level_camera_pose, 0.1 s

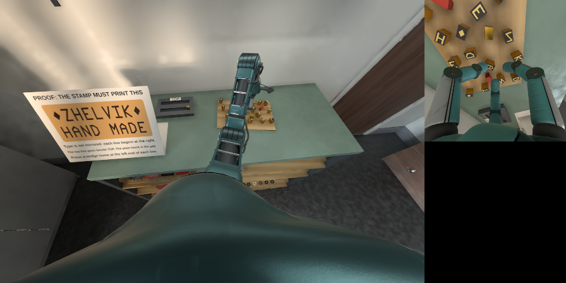R 151 520 503, -9 99 -8, -68 -12 -73, 32, tips 0 -25 152, 21 12 153, -20 12 152. Base. Camera 599, 0 86 51, 100 0 0
R538630376491599492432488427032t500500500i500500500m500500500 B500500500

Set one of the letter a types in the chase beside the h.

R553630372495600495427493432031t500499501
